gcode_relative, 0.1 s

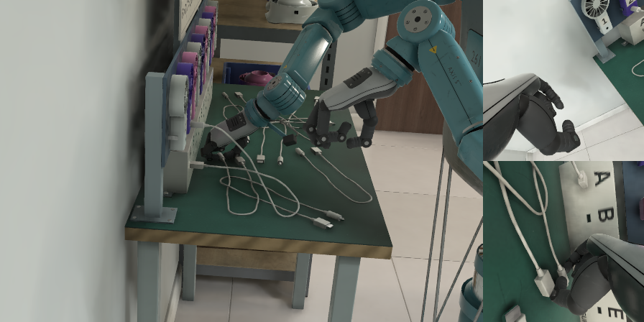R 554 -334 -2, 10 -51 -86, 98 20 0, 1, tips 17 35 105, 19 58 105, 6 43 70. L 446 138 211, 0 0 -100, -100 0 0, 13, tips 18 -27 106, 17 -67 107, 6 -43 75. Base. Camera 785 1090 605, -18 -90 -39, -98 17 6

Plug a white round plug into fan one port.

T1 G91 G1 X-2.1 Y1.0 Z-0.6 A0.1 B0.0 C-3.8 S0.0
T1 M100 (thumb) -0.5 -3.3 1.4
T1 M100 (index) -0.5 2.8 1.5
